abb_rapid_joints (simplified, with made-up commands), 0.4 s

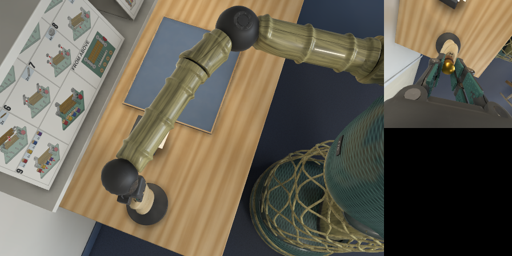R joints 101 -4 81 72 103 84 159, 739 302 319, 0 0 -100, -100 -10 0, 25. Torso joints 713. Base. Camera 527 401 1369, 10 -31 -95, -95 -30 0
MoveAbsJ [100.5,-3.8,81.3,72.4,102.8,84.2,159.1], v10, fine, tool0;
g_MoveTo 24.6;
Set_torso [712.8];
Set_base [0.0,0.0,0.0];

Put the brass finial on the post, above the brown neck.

MoveAbsJ [100.5,-3.9,81.2,72.5,102.8,84.0,160.2], v10, fine, tool0;
g_MoveTo 34.8;
Set_base [-0.1,0.0,0.0];
